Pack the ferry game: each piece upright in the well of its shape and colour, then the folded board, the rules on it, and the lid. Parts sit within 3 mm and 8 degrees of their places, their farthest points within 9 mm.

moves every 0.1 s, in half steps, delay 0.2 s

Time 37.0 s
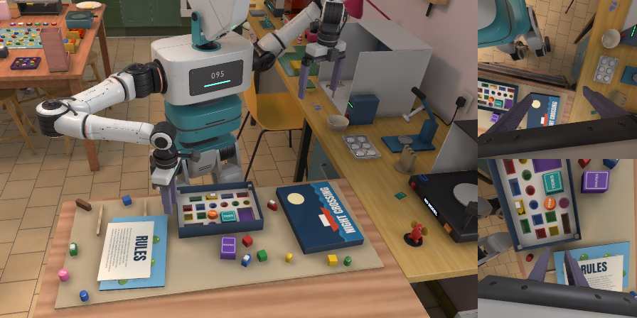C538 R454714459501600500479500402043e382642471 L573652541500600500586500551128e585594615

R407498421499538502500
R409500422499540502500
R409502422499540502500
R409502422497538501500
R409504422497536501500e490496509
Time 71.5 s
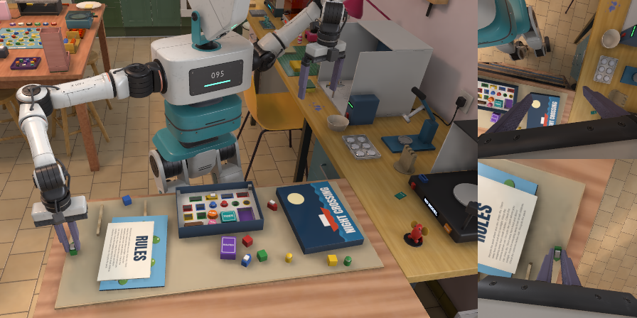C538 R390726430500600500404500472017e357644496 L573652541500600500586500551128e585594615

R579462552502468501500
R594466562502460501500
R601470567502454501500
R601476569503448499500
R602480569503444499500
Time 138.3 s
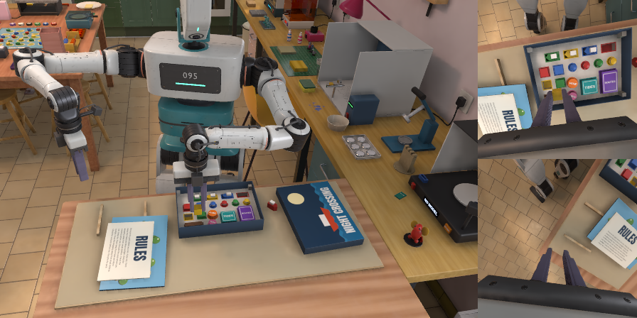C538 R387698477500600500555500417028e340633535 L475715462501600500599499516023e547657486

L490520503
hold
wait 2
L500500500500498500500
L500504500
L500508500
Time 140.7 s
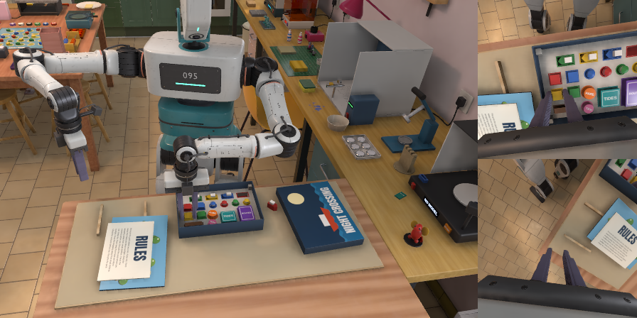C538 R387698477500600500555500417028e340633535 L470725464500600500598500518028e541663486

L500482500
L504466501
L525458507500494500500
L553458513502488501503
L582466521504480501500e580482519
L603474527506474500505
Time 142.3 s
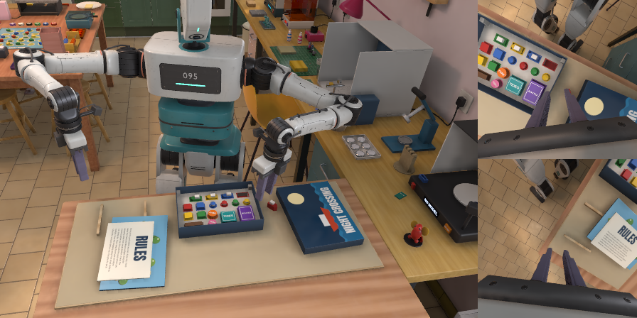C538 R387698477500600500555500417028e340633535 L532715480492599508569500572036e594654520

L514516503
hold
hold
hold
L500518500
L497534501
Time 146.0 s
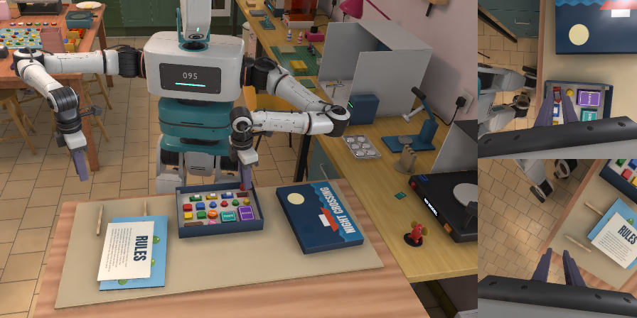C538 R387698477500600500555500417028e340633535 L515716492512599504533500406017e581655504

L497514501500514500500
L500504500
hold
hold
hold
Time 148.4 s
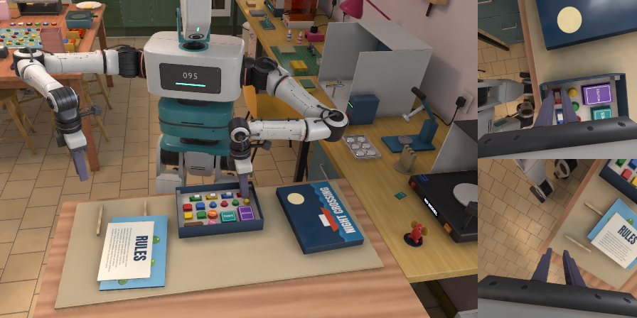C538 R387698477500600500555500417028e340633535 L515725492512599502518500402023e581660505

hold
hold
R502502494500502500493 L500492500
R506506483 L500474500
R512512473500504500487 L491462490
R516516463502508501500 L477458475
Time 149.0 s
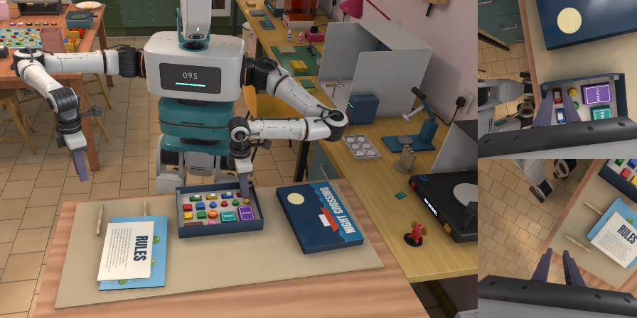C538 R388698476500600500555500416028e340633535 L515724492512599502518500402022e581659505

R518520451502512501489 L458462453501500503493
R521522442500514500500 L439468433501502503500e441482451
R525524437500518500500 L427474420501504504487e432472447
R527526433501522503500 L422480416500504506500
R529528432501522503492 L423486414502502507481
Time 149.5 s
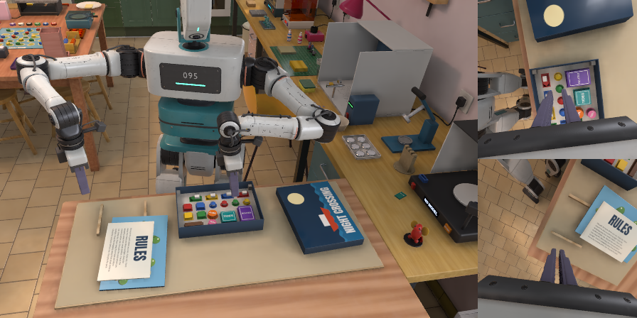C538 R393703463500600502546502411008e347633524 L504713480510599503517501401022e572655497

R529526432500522500500 L423492414500502506500
R527528431500522500500 L423496414500504506500
R525528430502522501500 L421500412499504508500
R526528435502520501500 L421506412499504508500
R523526442499516502500 L423514414500504506500
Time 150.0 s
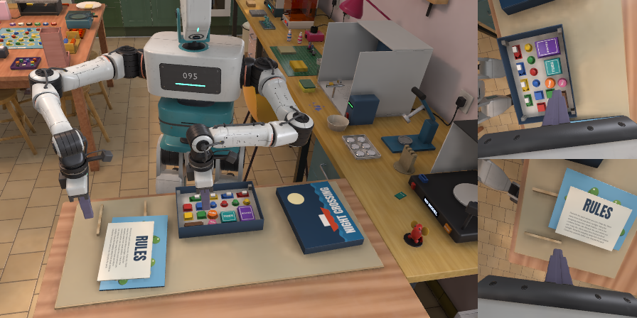C538 R400711445499600505526505404000e362637508 L482710457505600505514505401000e549652485

R518524451497512501500 L429522421498502506500
R515524459498510499500 L440532431497502503500
R512520468500508500500 L459536449497502503500
R508518477499506502500 L477536470
R505512485 L490528486
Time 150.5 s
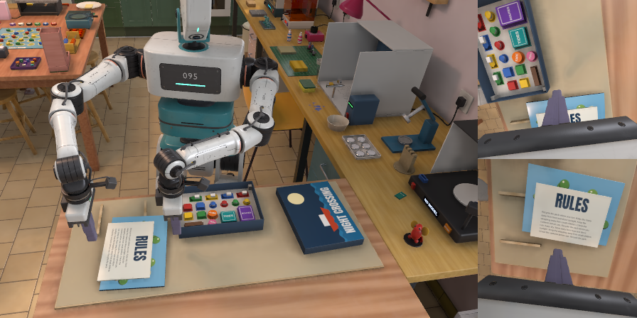C538 R405718431500600506513506401000e381643498 L463716437501600507511507401000e520651483

L498514495
hold
R500500500
hold
R500510500 L500508500
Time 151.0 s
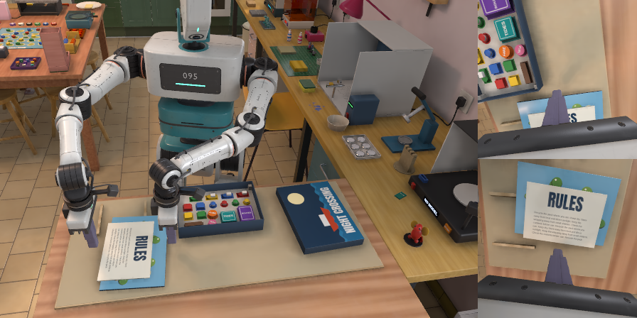C538 R406720428499600506511506401000e387645496 L461720434500600506511506401000e514653484

R500524500503500499500 L500522500503502499500
R500534500 L500532500
R500536500503502499500 L501534498503500499500
R508528501 L496526499
R525514503 L488514498
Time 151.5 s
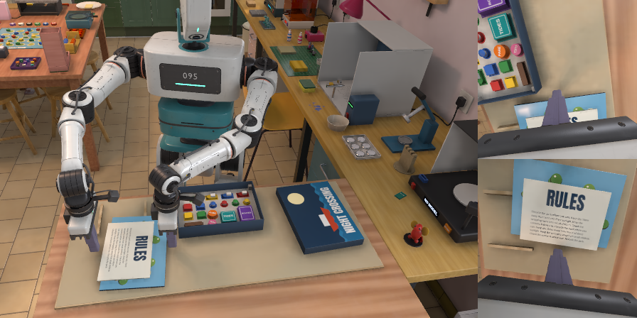C538 R406726428500600507511507401000e388647496 L461725434500600507510507401000e512655485

R528506504 L486504497
R523502502 L484500498
R515500501 L487500500
L487500500
hold
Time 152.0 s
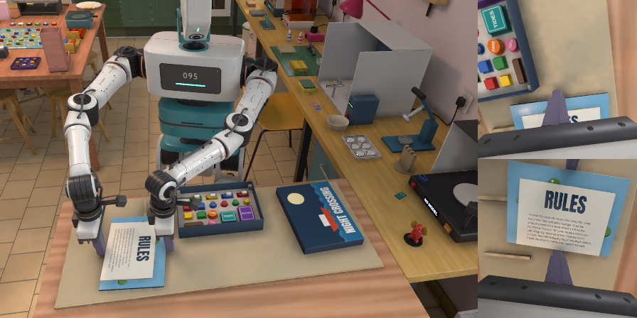C538 R410729429499600508510508401000e391650495 L459728433501600508511507401000e506656486

hold
R513480500499498496500 L487482500
R513458500495498496500 L487460500495500502500e522476491
R515434501493500495500 L489436502490500503500e542470485
R516422504491500497500 L488426504490502505500e543472488
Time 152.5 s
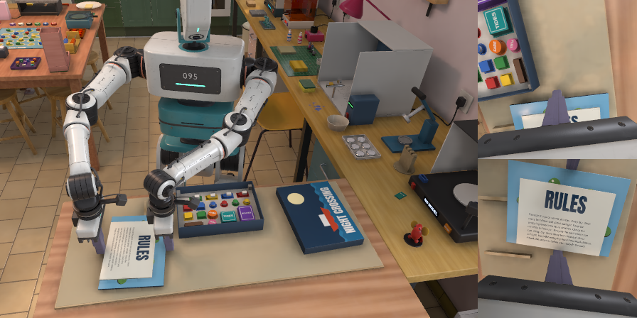C538 R410726428498600507510507401000e391649495 L459726433502600507511507401000e505655487

R515432501492498497500 L489434502492502505500e531474492
R515452501496498494500 L487452502e514476497
R512476502e492484504 L487476502
R514490503
L489494500
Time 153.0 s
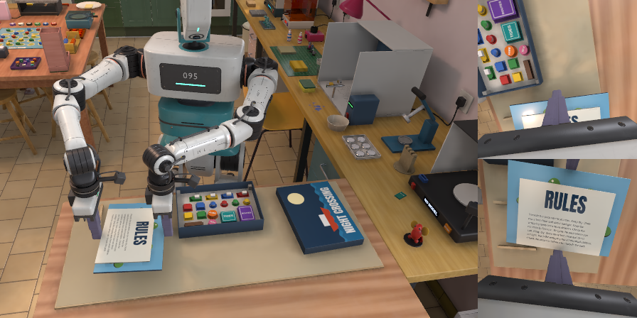C538 R410711429498600500510500400000e383639497 L459711433502600500510500401000e513647484

hold
hold
R527496518501506496500 L503496510498508506500
R545494535499514496500 L520494514498516506500
R562494557499524497500 L537494516501526504500
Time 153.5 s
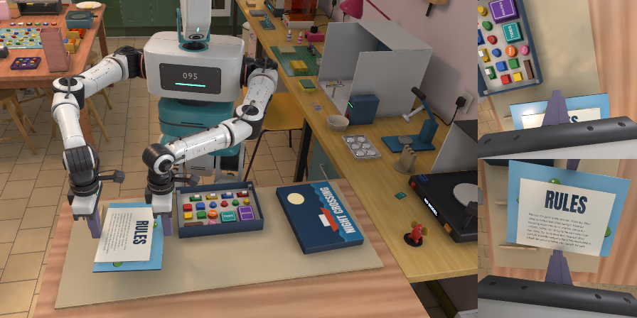C538 R411711429498600500509500400000e382638498 L459711433502600501510500400000e513647484

R573498574499532496500 L544496518501536504500
R576498577499538496500 L543498518501540504500
R575496574499540496500 L538500514501542504500
R572498571500540494500 L530500511502544505500
R572498567500542494500 L524498509502544505500
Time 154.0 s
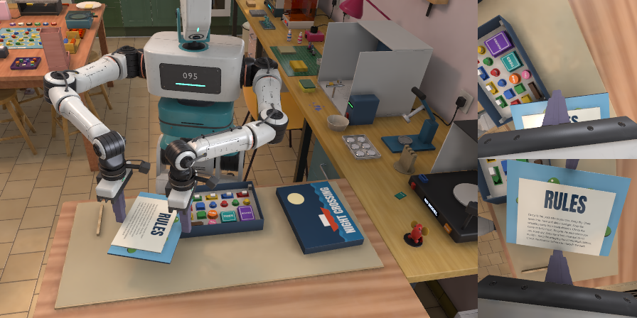C538 R425711446497600500480499402000e376635500 L473710437502600499482500402000e530648482

R572498565500542494500 L520498509501542503500
R575498563499540496500 L519500511501542503500
R574498559499540496500 L514502514502544505500
R576498555498542495500 L512502515502544505500
R577498551498542495500 L511502517503544503500
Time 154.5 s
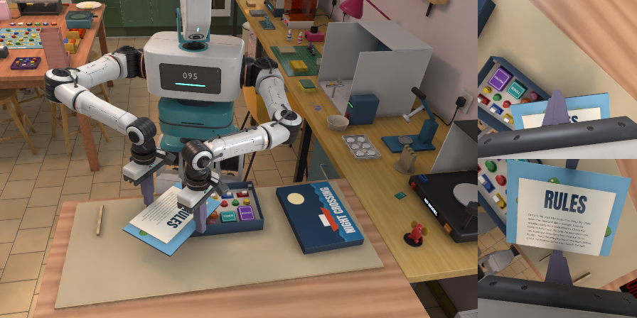C538 R442711464498600501445499417000e378633500 L483711437502600499445500416000e540649483

R580498550498542495500 L510502519503544503500
R582498549498542495500 L511502523503544503500
R585498548497542497500e560486488 L511504528503542503500
R588498545497542497500e568486489 L514504533505542504500
R591500544495540496500 L516506538505544504500
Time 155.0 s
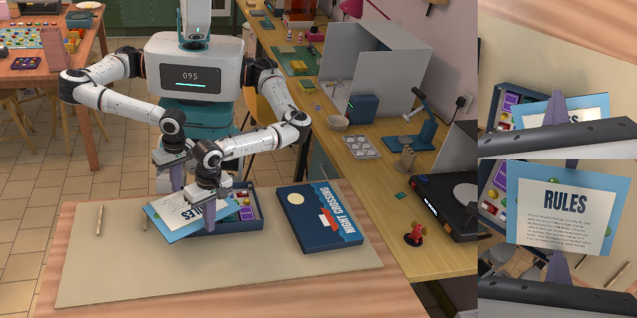C538 R461712480498600502417499444000e389631497 L489712440502600498417500444000e547650485

R592504544495540496500 L520508544504542501500
R589506541495538496500 L523510547504538501500
R573506529495528496500 L521510542506528502500e537502516
R548506513497518497500 L516510533506518502500e526500511
R523502500 L504508523
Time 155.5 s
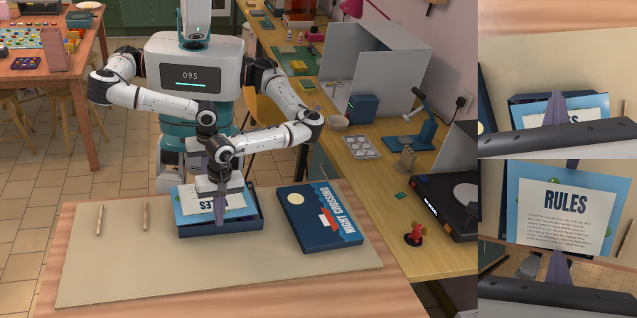C538 R484714495499600502403499476000e410630494 L495714447501600497403500476000e558651488

L498504516506504500500
R502498488494502498500 L497502514
hold
hold
R501502485497500497500 L498508512504500499500
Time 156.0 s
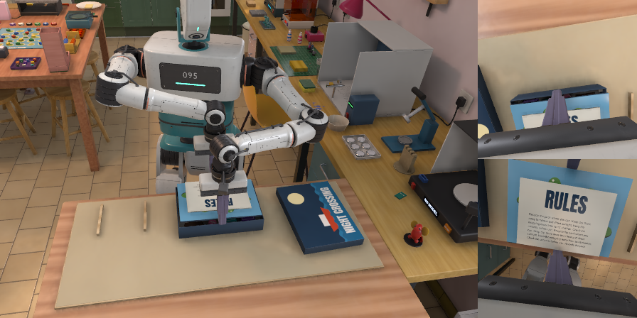C538 R488715498499600502402500482000e416630494 L497715449500600498402500482000e561651490

R501508485 L498512512505502498500
R501508485495502496500 L498514512505502498500
R500506487 L498510512
R499502491 L500506506
R499498497 L500504500
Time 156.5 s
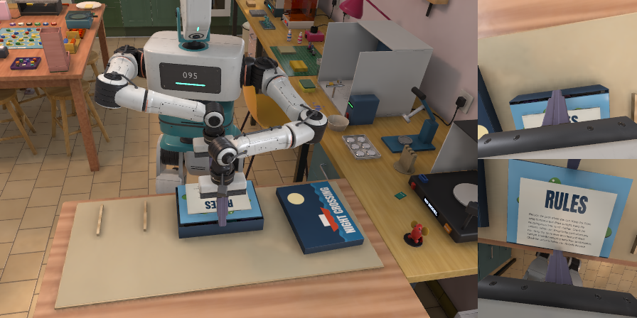C538 R489717498501600502402502482000e415632494 L497717449502600498402502482000e560652489

R499498502 L501502498
R498498506 L501498496
R499500504 L501498496
hold
hold
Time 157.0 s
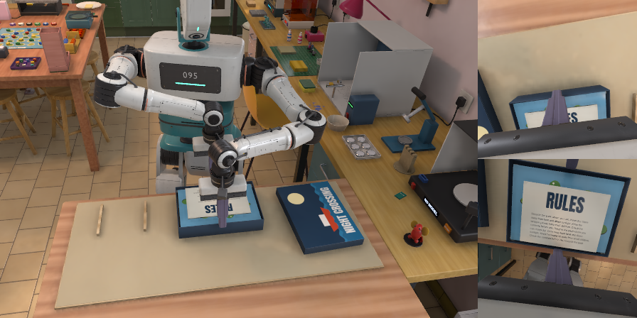C538 R488717499502600500402502482000e414631494 L497717449502600500402502483000e559652489

R489486496500502500500 L504488495500496500500
R471474492500506500500 L511474487500488500500
R436476483500518500500 L527474467498468499500
R403486475501528503500 L544480450498450499500
R384494468501536503500 L551488442498440499500
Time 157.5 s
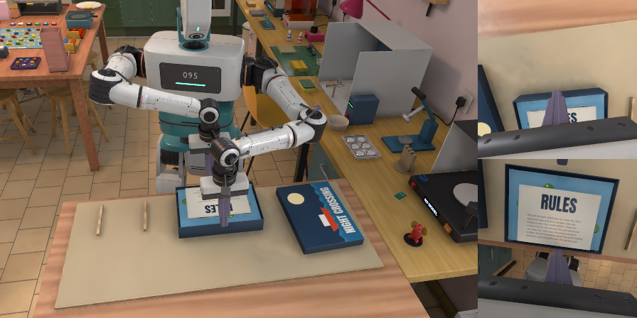C538 R484714497502600500401502486000e411629494 L499714446501600500403501475000e559651489

R378498466501542503540 L549492441496436499500
R376500467501544503540 L548496443496434499500e493492495
R378500468499544502540 L548496443496434499500e491486495
R386502469499538502540 L548496445496442499500e488488493
R400502472501528503540e425498543 L544496450498452499500e479496492
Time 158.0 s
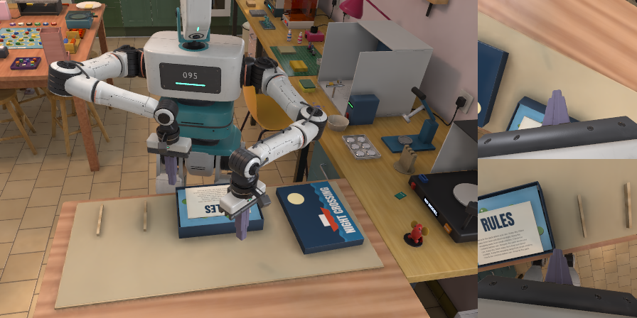C538 R451713489501600500403501524001e382627500 L512711431502600499434501425000e559649489

R425502479501518503540e450496533 L534498459498466499500
R452500487501510503540 L523498472498480499500
R477498494499504502537 L514498486
hold
L501500498499500497500
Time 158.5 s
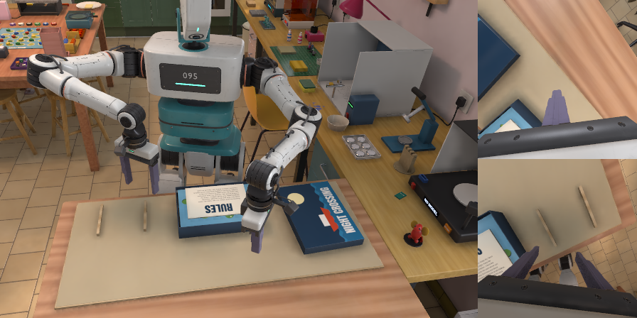C538 R430713483500600500410500543103e363626510 L522710420503600499463500407000e555647487

hold
L500500500
B500500501
B500500507
B500500518
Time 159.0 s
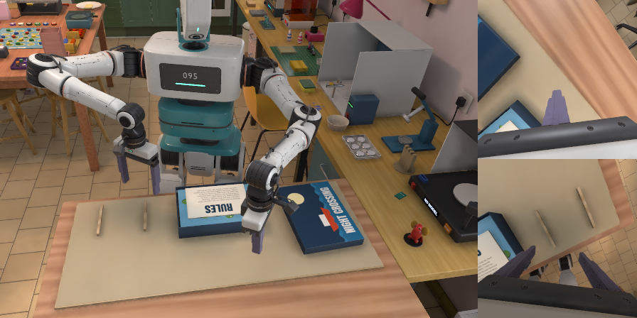C538 R430713483500600500410500543110e362626510 L522710419504600499463500407000e554647487

B500500532
R503500499 L504500501 B500500544
B500500554
B500500562
B500500569
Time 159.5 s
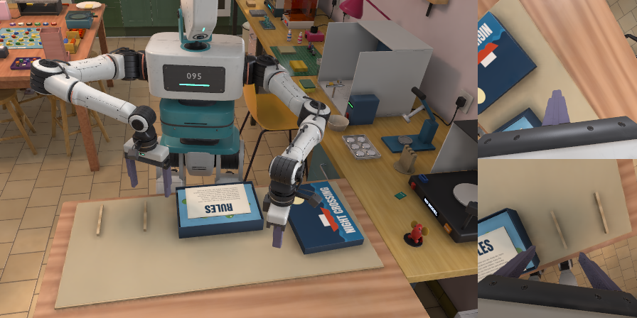C538 R441713479500600500405500532110e369626501 L540710426504600499474500404000e563647495

B500500573
R502500501 L501502503 B500500574
B500500573
L500500500 B500500569
B500500563
